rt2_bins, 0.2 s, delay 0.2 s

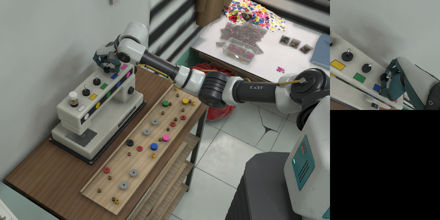R 580 -551 226, 0 0 -100, 86 -50 0, 11, tips 17 28 107, 18 64 108, 6 45 62, -10 43 56, -22 42 51. Base. Camera 439 495 1207, -5 -66 -75, -100 0 7

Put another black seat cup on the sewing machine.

0 128 128 125 128 128 128 255 128 128 128 128 128 128 128 128 128 128 128 128 128 128 128 128 128 128
